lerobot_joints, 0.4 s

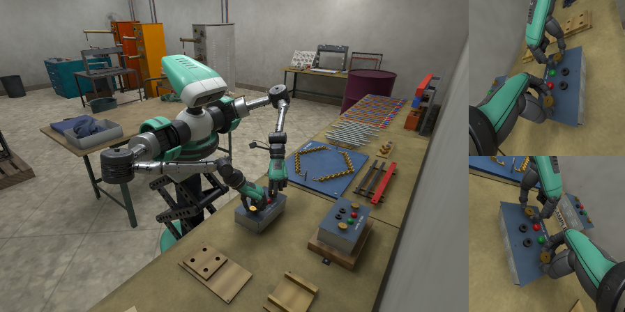R joints 127 61 -115 118 90 -46 14, 510 -136 84, 0 0 -100, 73 69 0, 21, tips 14 28 124, 24 63 125, 6 64 125, -10 43 56, -22 42 51. L joints 128 35 -117 108 98 -37 15, 512 -4 84, 1 -1 -100, -56 83 -1, 22, tips 15 -28 124, 24 -65 124, 6 -65 125, -10 -40 65, -21 -39 59. Torso joints 174. Base. Camera 936 -762 721, -56 68 -48, 78 63 -1
{"right_j1.pos": 126.6, "right_j2.pos": 60.8, "right_j3.pos": -114.7, "right_j4.pos": 117.7, "right_j5.pos": 90.1, "right_j6.pos": -45.7, "right_j7.pos": 14.2, "right_grip.pos": 21, "right_thumb_x.pos": 14.4, "right_thumb_y.pos": 28.3, "right_thumb_z.pos": 124.1, "right_index_x.pos": 24.3, "right_index_y.pos": 63.2, "right_index_z.pos": 125.3, "right_middle_x.pos": 6.3, "right_middle_y.pos": 64.4, "right_middle_z.pos": 125.1, "right_ring_x.pos": -9.6, "right_ring_y.pos": 42.9, "right_ring_z.pos": 56.3, "right_little_x.pos": -21.9, "right_little_y.pos": 41.8, "right_little_z.pos": 51.2, "left_j1.pos": 128.2, "left_j2.pos": 35.4, "left_j3.pos": -116.9, "left_j4.pos": 107.8, "left_j5.pos": 97.8, "left_j6.pos": -36.6, "left_j7.pos": 14.5, "left_grip.pos": 23, "left_thumb_x.pos": 15.2, "left_thumb_y.pos": -27.8, "left_thumb_z.pos": 123.9, "left_index_x.pos": 23.5, "left_index_y.pos": -65.4, "left_index_z.pos": 124.5, "left_middle_x.pos": 6.1, "left_middle_y.pos": -64.7, "left_middle_z.pos": 124.6, "left_ring_x.pos": -9.9, "left_ring_y.pos": -40.1, "left_ring_z.pos": 65.0, "left_little_x.pos": -21.2, "left_little_y.pos": -39.0, "left_little_z.pos": 58.8, "t1.pos": 174.0, "forward.pos": 0.0, "left.pos": 0.0, "turn_left.pos": 0.0}

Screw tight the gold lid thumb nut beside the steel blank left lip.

{"right_j1.pos": 126.8, "right_j2.pos": 59.1, "right_j3.pos": -114.0, "right_j4.pos": 122.8, "right_j5.pos": 71.5, "right_j6.pos": -53.7, "right_j7.pos": 48.9, "right_grip.pos": 6, "right_thumb_x.pos": 15.4, "right_thumb_y.pos": 36.6, "right_thumb_z.pos": 122.1, "right_index_x.pos": 23.6, "right_index_y.pos": 59.3, "right_index_z.pos": 124.3, "right_middle_x.pos": 6.1, "right_middle_y.pos": 61.3, "right_middle_z.pos": 124.0, "right_ring_x.pos": -9.7, "right_ring_y.pos": 43.1, "right_ring_z.pos": 56.2, "right_little_x.pos": -21.6, "right_little_y.pos": 41.9, "right_little_z.pos": 51.1, "left_j1.pos": 112.5, "left_j2.pos": 37.5, "left_j3.pos": -99.6, "left_j4.pos": 99.6, "left_j5.pos": 109.1, "left_j6.pos": -49.8, "left_j7.pos": -20.4, "left_grip.pos": 5, "left_thumb_x.pos": 16.2, "left_thumb_y.pos": -41.4, "left_thumb_z.pos": 120.9, "left_index_x.pos": 23.2, "left_index_y.pos": -58.8, "left_index_z.pos": 123.8, "left_middle_x.pos": 6.2, "left_middle_y.pos": -57.0, "left_middle_z.pos": 122.8, "left_ring_x.pos": -9.9, "left_ring_y.pos": -40.0, "left_ring_z.pos": 60.9, "left_little_x.pos": -20.3, "left_little_y.pos": -40.0, "left_little_z.pos": 54.7, "t1.pos": 173.2, "forward.pos": 0.0, "left.pos": 0.0, "turn_left.pos": 0.0}
